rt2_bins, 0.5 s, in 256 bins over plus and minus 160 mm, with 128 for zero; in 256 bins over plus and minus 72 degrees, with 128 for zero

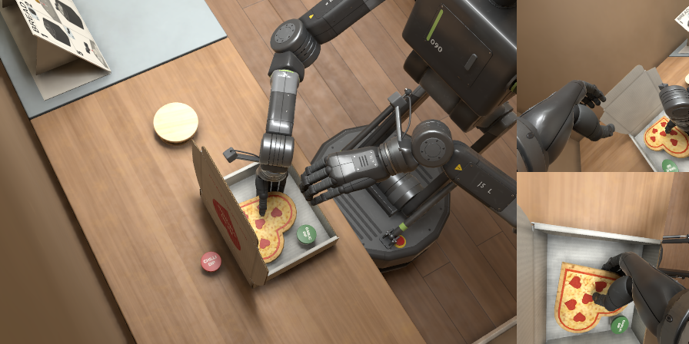R 548 -36 35, 40 51 -76, -48 -59 -65, 37, tips 15 22 124, 21 75 125, 3 73 126, -12 71 122, -29 81 109. L 534 88 391, 34 -16 -93, -84 39 -37, 50, tips 15 -14 124, 21 -80 125, 4 -80 125, -12 -80 121, -27 -83 109. Base. Camera 969 343 1464, -30 -29 -91, -80 60 7

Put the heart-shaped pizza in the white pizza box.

0 121 119 131 120 133 128 104 128 128 128 128 127 129 128 131 128 128 135 127 129 126 129 128 128 128 128 128 128 120 128 128 128 128 128 128 128 128 128 128 128 128 128 128 128 128 128 128
